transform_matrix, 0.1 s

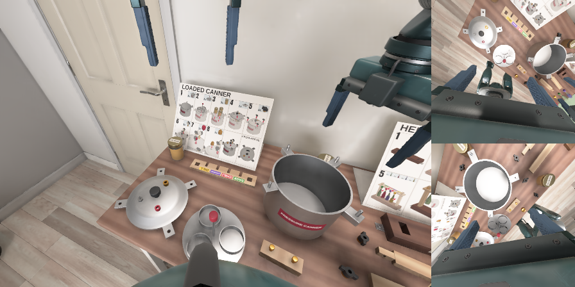R 342 -273 378, 0 0 -100, -93 -36 0, 110. L 417 17 497, 0 0 -100, 0 -100 0, 110. Base. Camera 114 -5 573, 75 -4 -66, -6 -100 0
right matrix: 0.361 -0.933 0.003 0.342 -0.933 -0.361 0.000 -0.273 0.001 -0.003 -1.000 0.378; gripper: 0.110
left matrix: 1.000 0.002 0.000 0.417 0.002 -1.000 0.000 0.017 0.000 0.000 -1.000 0.497; gripper: 0.110
base: 0.000 0.000 0.000

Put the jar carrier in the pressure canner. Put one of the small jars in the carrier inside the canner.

right matrix: 0.385 -0.923 0.003 0.346 -0.923 -0.385 0.001 -0.277 0.001 -0.003 -1.000 0.373; gripper: 0.082
left matrix: 1.000 -0.007 0.000 0.413 -0.007 -1.000 0.000 0.016 0.000 0.000 -1.000 0.489; gripper: 0.070
